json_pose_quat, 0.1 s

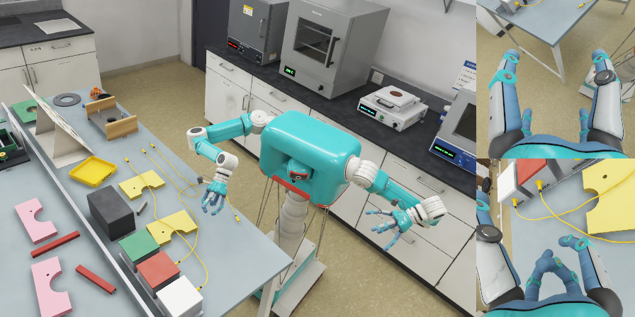R 569 -111 130, 67 21 -71, -68 -21 -70, 67, tips 0 -98 105, 15 0 124, 0 -17 79, -15 0 123. L 240 446 189, 51 -59 -62, -44 -80 40, 126, tips 0 73 123, 73 0 123, 0 -73 123, -73 0 123. Base. Camera 1344 570 1214, -64 -47 -61, -64 76 8
{"right": {"position": [0.569, -0.111, 0.130], "rotation": [0.306, -0.744, 0.550, -0.224], "gripper": 0.067, "thumb": [0.000, -0.098, 0.105], "index": [0.015, 0.000, 0.124], "middle": [0.000, -0.017, 0.079], "ring": [-0.015, 0.000, 0.123]}, "left": {"position": [0.240, 0.446, 0.189], "rotation": [0.279, 0.890, -0.140, 0.332], "gripper": 0.126, "thumb": [0.000, 0.073, 0.123], "index": [0.073, 0.000, 0.123], "middle": [0.000, -0.073, 0.123], "ring": [-0.073, 0.000, 0.123]}, "base": [0.000, 0.000, 0.000]}

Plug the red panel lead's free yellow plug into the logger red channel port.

{"right": {"position": [0.570, -0.111, 0.130], "index": [0.016, 0.000, 0.124]}, "left": {"position": [0.241, 0.446, 0.189], "rotation": [0.280, 0.890, -0.140, 0.332]}, "base": [-0.006, 0.001, -0.047]}
